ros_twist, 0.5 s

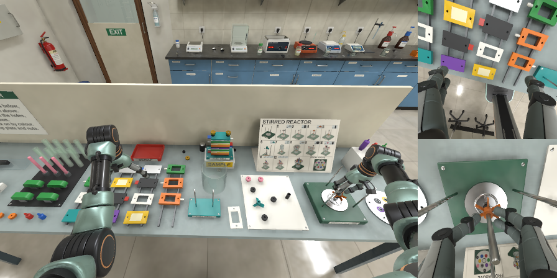R 407 -694 103, 1 6 -100, 24 97 7, 21, tips 0 -20 145, 12 19 146, -12 18 146. L 603 217 203, 0 0 -100, 0 -100 0, 126, tips 0 75 145, 12 -74 147, -12 -74 147. Base. Head -12 42. Camera 136 -20 795, 72 -16 -67, -21 -98 0

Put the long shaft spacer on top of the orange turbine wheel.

right_twist: {linear: {x: 0.074, y: 0.127, z: 0.006}, angular: {x: -0.04, y: -0.01, z: 0.36}}
right_gripper: {position: 0.012}
right_thumb: {thumb_x: 0.000, thumb_y: 0.007, thumb_z: -0.002}
right_index: {index_x: 0.000, index_y: -0.006, index_z: -0.001}
right_middle: {middle_x: 0.000, middle_y: -0.006, middle_z: -0.001}
left_twist: {linear: {x: 0.001, y: 0.001, z: -0.001}, angular: {x: 0.00, y: 0.00, z: 0.00}}
left_gripper: {position: 0.126}
left_thumb: {thumb_x: 0.000, thumb_y: 0.000, thumb_z: 0.000}
left_index: {index_x: 0.000, index_y: 0.000, index_z: 0.000}
left_middle: {middle_x: 0.000, middle_y: 0.000, middle_z: 0.000}
cmd_vel: {linear: {x: 0.000, y: 0.000}, angular: {z: 0.000}}
head: {pan: 0.00, tilt: 0.00}
